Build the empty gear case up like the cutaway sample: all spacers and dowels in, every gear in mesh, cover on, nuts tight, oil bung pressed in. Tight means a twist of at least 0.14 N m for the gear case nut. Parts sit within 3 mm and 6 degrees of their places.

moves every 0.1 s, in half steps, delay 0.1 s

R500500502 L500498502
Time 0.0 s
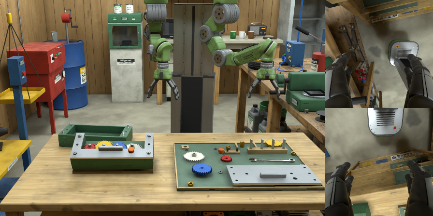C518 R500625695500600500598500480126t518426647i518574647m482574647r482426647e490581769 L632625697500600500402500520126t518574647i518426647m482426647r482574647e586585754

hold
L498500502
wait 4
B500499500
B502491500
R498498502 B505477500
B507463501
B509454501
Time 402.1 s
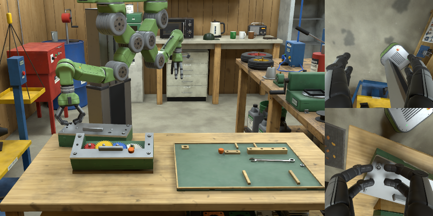C518 R397639625505599489589500546021t518481630i518518630m482518631r482482630e441591691 L522627830500600500517500401126t518574647i518426647m482426647r482574647e487592768

R510500512500390500500e493496491
R508498513500392500500e491500490
R503500514500390500500e493496491
R501500515500390500500t500504500i500498500m500497500r500503500
R498500516501390498500t500506500i500496500m500495500r500505500e494490494
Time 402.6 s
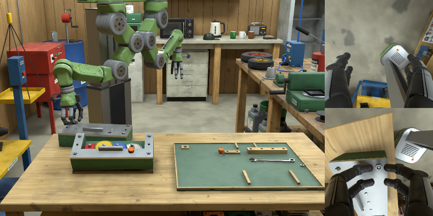C518 R399639629512599500495500600020t518482630i518518630m482518631r482482630e439588688 L522627830500600500517500401126t518574647i518426647m482426647r482574647e487592768

R496500516500398500500m500495500
R497500509500436500500t500504500i500496500m500495500r500504500
Rt500499499i500499499m500499499r500501499
Rt500502498i500495497m500495497r500505497
R500500500500508500500t500506496i500490494m500490494r500510494
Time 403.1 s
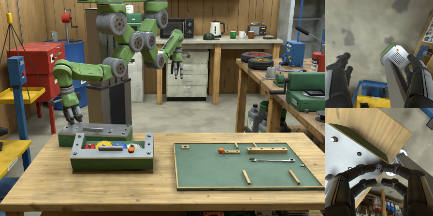C518 R399639632511599506448500586011t518486630i518513629m482512629r482488629e439586688 L522627830500600500517500401126t518574647i518426647m482426647r482574647e487592768

R502498494500546500500t500508495i500488493m500488493r500512493 Le499492497
R505500487500588500500i500489494
R502500484500606500500t500509495i500487494m500492496r500508496
R500500483500608500500t500508496i500488495m500493497r500507497
R495500483500610500500t500507496i500489495m500494498r500506498
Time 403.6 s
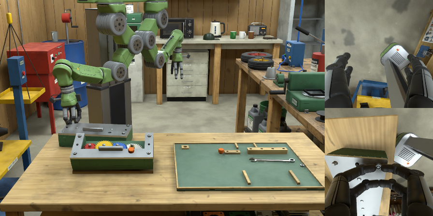C518 R399639628512599497521500598008t518488630i518512629m482506627r482494627e439593688 L522627831500600500517500401126t518574647i518426647m482426647r482574647e487591767

R493502485500610500500t500506497i500491496m500496499r500504499
R490502486500610500500t500504498i500494498m500499500r500501500
R487502489500610500500t500503499i500496499m500501501r500500501
R484502492500608500500t500502499i500497499m500502501r500498501
R483502494500608500500t500501499i500498499m500502501r500498501
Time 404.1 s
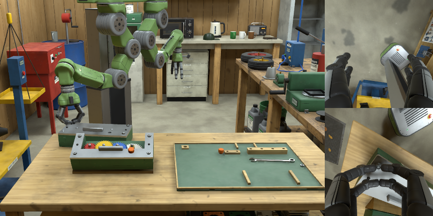C518 R397639625505599489592500540008t518488630i518512630m482507628r482493628e440601689 L522627831500600500517500401126t518574647i518426647m482426647r482574647e487591767

R484502498500610500500i500498500m500502501r500498501
R482502502500610500500t500500501i500499500m500502501r500498501
R483502505500608500500
R485502507500608500500
R488502510500610500500
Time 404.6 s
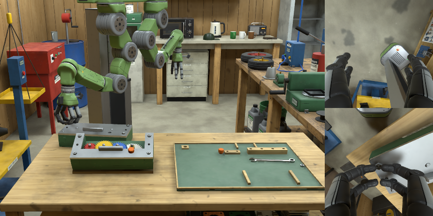C518 R392639626491599491574500433009t518488630i518513630m482510630r482490629e439607688 L522627830500600500517500401126t518574647i518426647m482426647r482574647e487591767

R489502513500610500500t500501500i500497500
R493504514500608500500t500501499i500497499m500499500
R496504516500608500500r500501500
R500502517500610500500
R503502516500610500500t500502499i500496499m500499499r500502499
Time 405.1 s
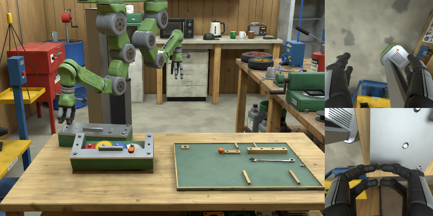C518 R390639630488599502480500402009t518487630i518512630m482509630r482491629e438609686 L522627830500600500517500401126t518574647i518426647m482426647r482574647e487591767

R507504515500608500500m500499499
R510502514500608500500
R513502511501610498500t500503499
R514502509501610498500
R515502505500610500500
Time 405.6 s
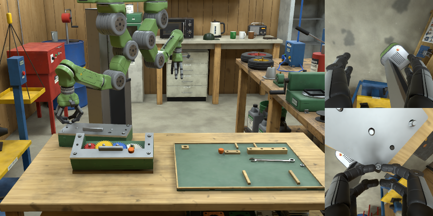C518 R393639634496599511405500468009t518487630i518512630m482508629r482492629e438600686 L522627831500600500517500401126t518574647i518426647m482426647r482574647e487591767

R516502502502602501500t500502499i500498499
R511502500500562500500t500501500i500499500
R503502499500522500500t500499500i500501500m500501500r500499500
R500502500t500498500m500502500r500498500
Rt500497500i500503500m500503500r500497500
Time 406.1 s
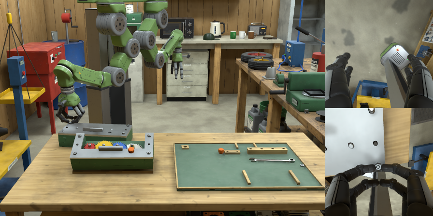C518 R395639634502599512401500517010t518486630i518512630m482508629r482492629e438597686 L522627831500600500517500401126t518574647i518426647m482426647r482574647e487591767

R500502500t500497500i500503500m500503500r500497500
Rt500495500i500505500m500507500r500493500
Rt500497500m500507501r500493501
hold
Ri500501501r500497502
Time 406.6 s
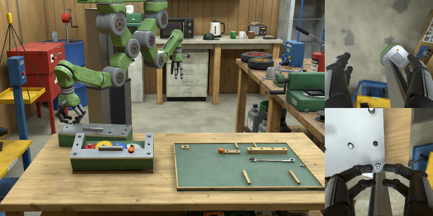C518 R395640634502599512401500517020t518481630i518517630m482516629r482484629e438597686 L522627830500600500517500401126t518574647i518426647m482426647r482574647e487591767

Rm500502501r500498501
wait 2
R494498500500454500500
R487498500500406500500
R484500496500390500500
R486500493500392500500
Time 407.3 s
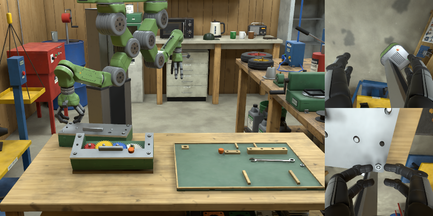C518 R394639634498599512402500482021t518481630i518518631m482518630r482482630e438597687 L522627830500600500517500401126t518574647i518426647m482426647r482574647e487591767

R486498491500392500500
R490498488500390500500
R492500487500390500500
R495500485500392500500
R497500484500392500500
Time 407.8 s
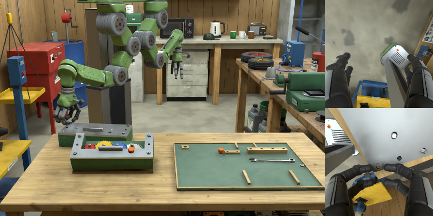C518 R390639631488599504467500406021t518481630i518518631m482518630r482482630e440596689 L522627830500600500517500401126t518574647i518426647m482426647r482574647e487591767

R502500484500390500500
R505500485500390500500
R509500486498392499500
R510500489500392500500
R512498491500390500500
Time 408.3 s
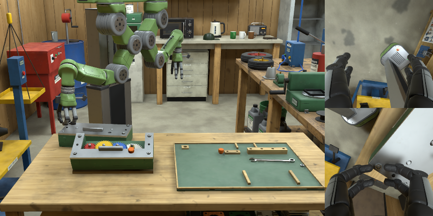C518 R391640626491599492565500424021t518481630i518518631m482518630r482482630e441595691 L522627830500600500517500401126t518574647i518426647m482426647r482574647e487591767

R515500495500390500500
R516500497500392500500
R516500502500390500500e497496497
R516500504500390500500e496498494
R515500505500390500500e495494492
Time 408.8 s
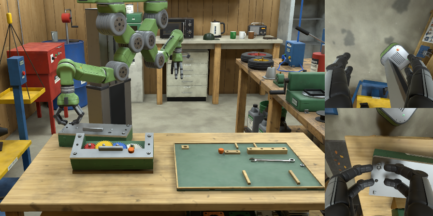C518 R395639625502599488598500518021t518481630i518518631m482518630r482482630e442592691 L522627830500600500517500401126t518574647i518426647m482426647r482574647e487591767

R514500509500390500500
R510500512500390500500e495492492
R507500515501392498500e493500491
R503500516501392498500e493496491 Le500502500
R501500515500390500500t500504500i500497499m500498500r500503500e494492494 Le500504500
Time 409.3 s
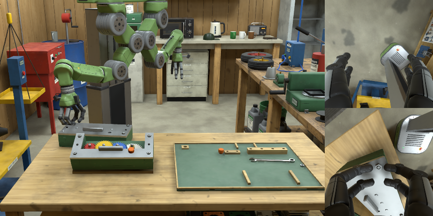C518 R399640628512599496535500594021t518481630i518518631m482518630r482482630e440590689 L522627830500600500517500401126t518574647i518426647m482426647r482574647e487591767

R498500516500388500500t500506500i500495499m500495500r500505500
R496500516500398500500i500495500e497482497 Le500502500
R497500509500438500500t500503500i500496500m500495500r500505500
R499500502500478500500t500499500i500499500m500499500r500501500
Rt500502498i500495497m500495497r500505497
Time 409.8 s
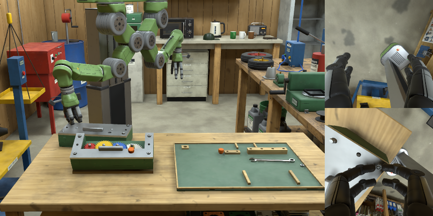C518 R399640632511599506447500585011t518486630i518513631m482513630r482487630e439586688 L522627830500600500517500401126t518574647i518426647m482426647r482574647e487592768

R500500500500508500500t500505496i500490494m500490494r500510494
R502500494500546500500t500508495i500487491m500488492r500512492
R505500487500588500500i500488493m500492495r500509495
R502500484500606500500t500509496i500486493m500492497r500508497
R500500483500608500500i500487493
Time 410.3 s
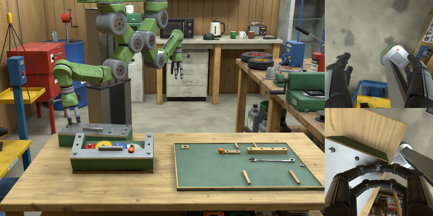C518 R399640630512599501489500599008t518487629i518512629m482507626r482494626e439591688 L522627830500600500517500401126t518574647i518426647m482426647r482574647e487592768

R495500483500610500500t500508497i500487494m500493498r500506498
R493500485500610500500t500505497i500490495m500496498r500504498
R490500486500610500500t501504498i500492496m500499499r500502499
R487502489500608500500t501502499i500494497m500501500r500499500
R484502492500608500500i500496498m500502501r500498501
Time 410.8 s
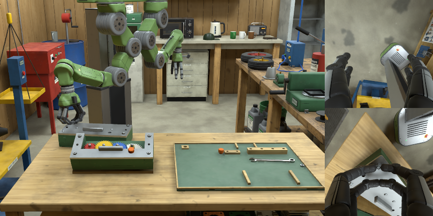C518 R398639626508599491574500567008t518488630i518512630m482506628r482494628e440599689 L522627830500600500517500401126t518574647i518426647m482426647r482574647e487592768

R483502494500610500500t500501500m500502501r500498501
R484502498500610500500i500497499m500502501r500498501
R482502502500610500500t500500501i500498499m500502501r500498501
R483502505500608500500m500502501r500498501
R485502507498608499500
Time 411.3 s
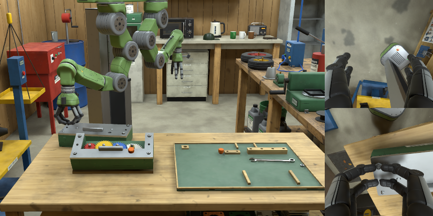C518 R393639625495599489592501460009t519488630i518512630m482510629r482491629e439606688 L522627830500600500517500401126t518574647i518426647m482426647r482574647e487592768

R488502510498610499500i500497499
R491502514501610498500t500501500i500496499m500499500r500501500
R493502514501610498500t500502499i500496498m500498499r500502499
R496502516500610500500i500495498
R500502517502608501500i500496498
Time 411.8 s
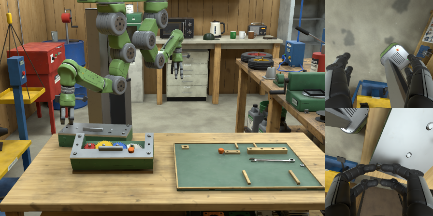C518 R390639628488599497522500402009t519487630i518512630m482510629r482491629e438608687 L522627830500600500517500401126t518574647i518426647m482426647r482574647e487592768

R503502516500608500500
R507502515500610500500
R510502514500610500500
R513502511500608500500
R514502509500608500500
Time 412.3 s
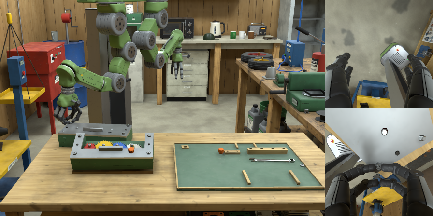C518 R391640633491599509427500432009t519487630i518512630m482509629r482492629e438604686 L522627830500600500517500401126t518574647i518426647m482426647r482574647e487592768

R515502505501608498500
R515500501500602500500t500501499i501497499
R510500502500564500500t500501500i500499500
R504502501500522500500t500499500i500501500m500501500r500499500
R500502500m500502500r500498500
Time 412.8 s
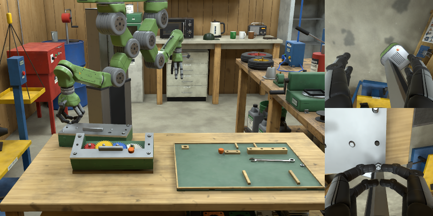C518 R395639634502599512401500516009t519487630i518512630m482509629r482492629e438598686 L522627830500600500517500401126t518574647i518426647m482426647r482574647e487592768

Rt500498500i500502500m500503500r500497500
Rt500497500i500503500m500503500r500497500
Rt500494500i500506500m500506500r500493500
Rt500496500m500506501r500493501
Rm500505502
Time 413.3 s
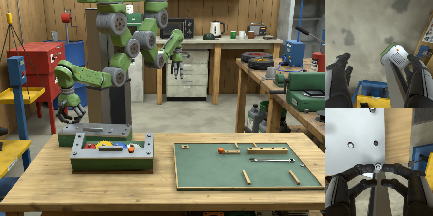C518 R395640634502599512401500515019t519482630i518517630m482514629r482486629e438598686 L522627830500600500517500401126t518574647i518426647m482426647r482574647e487592768

Rt500500501m500503502
Rm500502501r500498501
hold
hold
R494498500500454500500
R487496500500408500500
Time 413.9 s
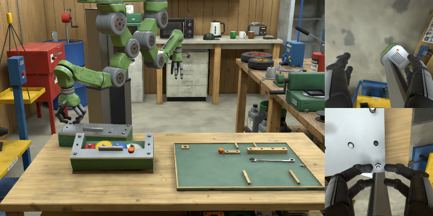C518 R395640634500599512400500501022t519481631i518519630m482518631r482482630e438598686 L522627830500600500517500401126t518574647i518426647m482426647r482574647e487592768

R484498496500394500500
R486500493500394500500
R487500489500392500500
R490500488500392500500
R492500487500392500500
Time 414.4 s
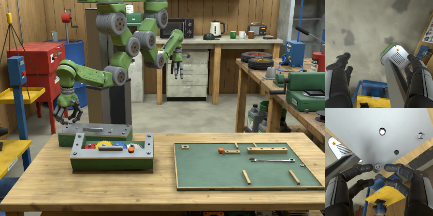C518 R391639632490599507447500415022t519481631i518519630m482518631r482482630e439597688 L522627830500600500517500401126t518574647i518426647m482426647r482574647e487592768

R495500485500392500500
R499500485500394500500
R501498485500394500500
R505498485500392500500
R509502488500392500500
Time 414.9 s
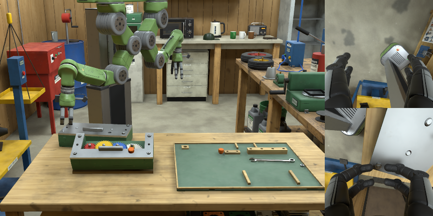C518 R390639627489599496536500407022t519481631i518519630m482518631r482482630e441596690 L522627830500600500517500401126t518574647i518426647m482426647r482574647e487592768

R510500489498392499500
R512500491498392499500
R513500492500392500500
R516500497500392500500
R517500500500394500500e499494497
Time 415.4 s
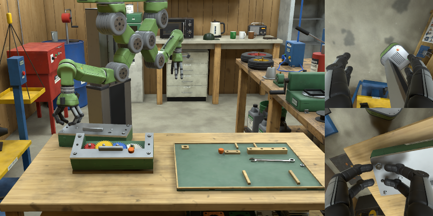C518 R394640625498599488599500483022t519481631i518519630m482518631r482482630e442593691 L522627830500600500517500401126t518574647i518426647m482426647r482574647e487592768

R516500504500392500500
R513500505500392500500e496496494
R514500509500392500500e494494494 Le500502500
R511500510500392500500
R508500513500392500500e495492492
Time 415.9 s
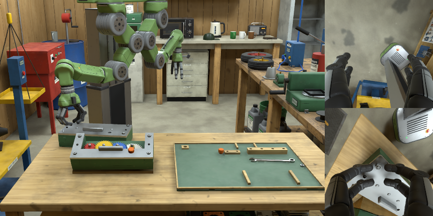C518 R398640627510599493558500582022t519481631i518519630m482518631r482482630e440589690 L522627830500600500517500401126t518574647i518426647m482426647r482574647e487592768

R505500515500392500500e493502491
R503498516500392500500t500504499i500498500m500497500r500502500e495498492
R498500516501392498500t500506499i500496500m500495500r500505500
R496500516501398498500t500505500m500495500
R498500510500438500500t500503500i500496500m500496500r500505500
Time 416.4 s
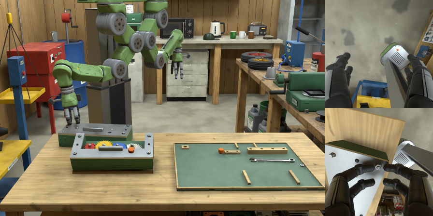C518 R399640631512599504470500595015t519486630i518516630m482515631r482485630e439588688 L522627830500600500517500401126t518574647i518426647m482426647r482574647e487592768

R499500504500478500500t500498500i500498500m500499500r500501500
Rt500500499i500497499m500497498r500503499
R501500498500508500500t500504497i500493496m500492495r500507496
R503500492499546502500t500510495i500487493m500486492r500514492 Le499494497
R502500488499586502500t500508496m500489494r500511494
